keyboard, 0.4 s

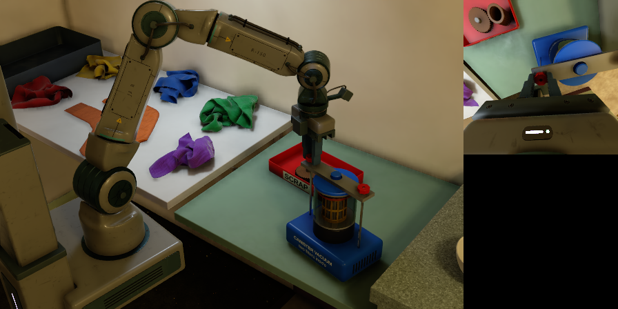R 150 770 1187, 0 100 0, 48 0 -88, 25. Base. Camera 1792, -3 54 84, 100 5 0

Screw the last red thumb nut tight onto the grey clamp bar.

> s1 q19 z11
